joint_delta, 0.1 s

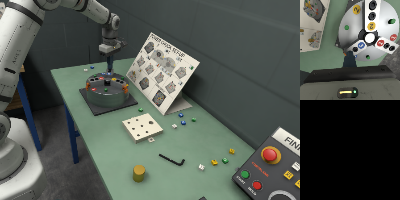R joints -27 35 84 0 61 94, 598 274 1001, 0 0 -100, -92 -39 0, 0. Torso joints 493. Base. Camera 146 -556 1474, 55 60 -58, 79 -61 12

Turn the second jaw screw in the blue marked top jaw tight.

R500501499501501222501 B500500500
